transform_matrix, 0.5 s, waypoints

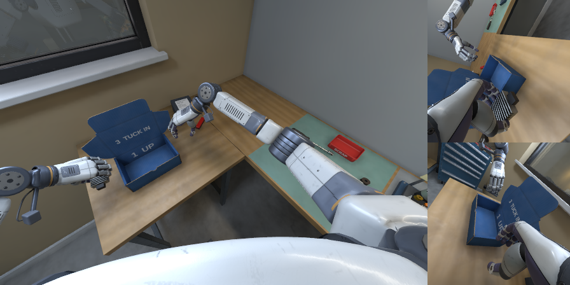R 573 70 1000, -1 10 -100, -5 99 10, 51, tips 15 14 124, 21 79 126, 4 80 125, -13 80 122, -28 82 109. L 422 394 972, 35 13 -93, -35 94 0, 50, tips 14 -14 124, 21 -80 125, 4 -80 125, -13 -75 122, -27 -75 109. Base. Head -7 52. Camera 124 -9 1502, 61 -7 -79, -12 -99 0
right matrix: -0.999 -0.052 -0.007 0.573 -0.052 0.994 0.099 0.070 0.002 0.099 -0.995 1.000; gripper: 0.051; thumb: 0.015 0.014 0.124; index: 0.021 0.079 0.126; middle: 0.004 0.080 0.125; ring: -0.013 0.080 0.122; little: -0.028 0.082 0.109
left matrix: -0.868 -0.353 0.350 0.422 -0.327 0.936 0.134 0.394 -0.375 0.002 -0.927 0.972; gripper: 0.050; thumb: 0.014 -0.014 0.124; index: 0.021 -0.080 0.125; middle: 0.004 -0.080 0.125; ring: -0.013 -0.075 0.122; little: -0.027 -0.075 0.109
base: 0.000 0.000 0.000
head: -0.117 0.909

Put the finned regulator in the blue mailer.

right matrix: -0.999 -0.052 -0.007 0.574 -0.052 0.994 0.099 0.070 0.002 0.099 -0.995 0.999; gripper: 0.050; index: 0.021 0.080 0.126
left matrix: -0.800 -0.504 0.325 0.493 -0.469 0.864 0.185 0.275 -0.374 -0.005 -0.927 0.954; gripper: 0.035; thumb: 0.015 -0.044 0.117; index: 0.021 -0.062 0.122; middle: 0.004 -0.070 0.123; ring: -0.013 -0.071 0.121
